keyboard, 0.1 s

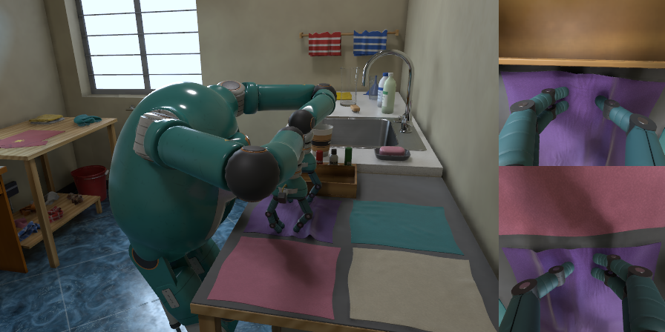R 85 508 905, -1 100 0, -96 -1 27, 25, tips 0 -20 143, 12 24 145, -12 21 145. L 136 507 1083, -1 100 1, 96 1 -27, 38, tips 0 28 145, 12 -27 147, -12 -27 146. Base. Camera 524, -1 35 94, 100 4 0

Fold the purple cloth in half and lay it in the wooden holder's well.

R> x25 thumb 0 -3 3 middle 0 0 1 L> z5 thumb 0 1 1
